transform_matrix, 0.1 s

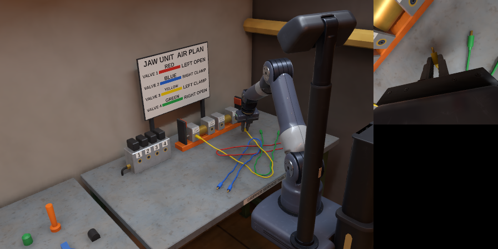R 581 -264 55, 29 -15 -94, -46 -89 0, 14. Base. Camera -505 933 868, 72 -54 -43, -63 -78 -7
matrix: 0.839 -0.461 0.290 0.581 -0.434 -0.888 -0.154 -0.264 0.328 0.003 -0.945 0.055; gripper: 0.014
base: 0.000 0.000 0.000

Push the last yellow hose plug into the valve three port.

matrix: 0.857 -0.421 0.297 0.585 -0.399 -0.907 -0.137 -0.219 0.327 -0.001 -0.945 0.069; gripper: 0.000
